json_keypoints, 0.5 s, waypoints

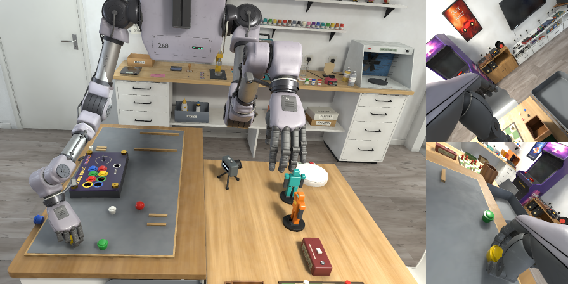R 458 -317 909, 0 0 -100, 69 73 0, 25, tips 15 25 124, 22 65 125, 5 65 125, -11 40 66, -27 38 59. L 589 256 1362, 0 0 -100, -100 0 0, 96, tips 15 12 123, 26 -105 124, 5 -106 125, -16 -106 122, -40 -102 103. Base. Camera 1207 87 1723, -87 4 -48, 1 100 7
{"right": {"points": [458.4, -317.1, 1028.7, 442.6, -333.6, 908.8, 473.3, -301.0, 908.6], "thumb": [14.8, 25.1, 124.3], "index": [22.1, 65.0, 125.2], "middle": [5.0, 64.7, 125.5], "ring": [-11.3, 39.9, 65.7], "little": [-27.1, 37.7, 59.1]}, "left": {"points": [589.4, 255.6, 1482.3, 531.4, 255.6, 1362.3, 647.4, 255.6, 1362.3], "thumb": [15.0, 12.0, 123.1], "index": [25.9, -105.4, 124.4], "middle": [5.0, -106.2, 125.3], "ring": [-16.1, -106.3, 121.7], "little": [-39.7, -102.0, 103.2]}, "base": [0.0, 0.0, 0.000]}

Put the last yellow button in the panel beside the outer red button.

{"right": {"points": [413.8, -324.8, 1069.5, 404.6, -334.4, 949.4, 423.8, -313.4, 949.6], "thumb": [15.8, 37.7, 121.3], "index": [22.1, 58.9, 124.2], "middle": [5.0, 59.3, 123.1], "ring": [-11.4, 39.9, 59.6], "little": [-27.1, 37.7, 54.5]}, "base": [0.0, 0.1, 0.000]}
